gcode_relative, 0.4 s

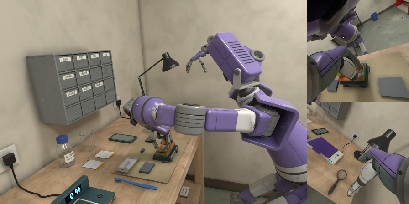R 377 -423 313, 0 0 -100, 100 0 0, 96, tips 15 -12 123, 21 106 124, 4 106 125, -13 107 122. L 474 219 64, 0 0 -100, 95 31 0, 12, tips 21 -35 123, 23 -60 124, 5 -64 125, -10 -40 58. Base. Camera 248 986 497, 30 -92 -26, -96 -29 -8

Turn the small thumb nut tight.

T2 G91 G1 X-0.7 Y-0.4 Z1.0 A-0.4 B0.0 C-14.2 S0.3
T2 M100 (thumb) -1.7 -2.3 -1.7
T2 M100 (index) 0.4 -0.1 0.6
T2 M100 (middle) -0.8 4.4 -2.7
T2 M100 (ring) 0.0 -1.8 -1.7
M100 (base) 0.0 0.3 0.0
